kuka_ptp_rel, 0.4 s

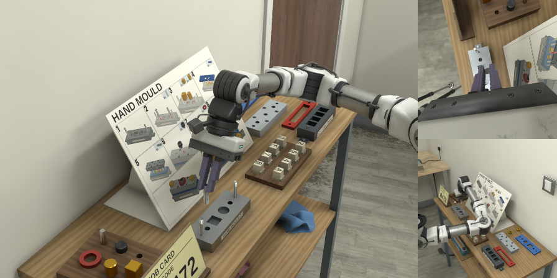R joints 14 87 -70 106 -87 83 -2, 611 388 115, -3 46 -89, 100 8 1, 11. Torso joints 594. Camera 8 1189 894, 50 -67 -55, -81 -59 -1

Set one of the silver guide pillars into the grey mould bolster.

PTP_REL {A1 8.79, A2 -3.47, A3 0.10, A4 9.29, A5 0.21, A6 0.97, A7 -0.07}
GRIP(0.0)
SET_torso({t1 2.0})
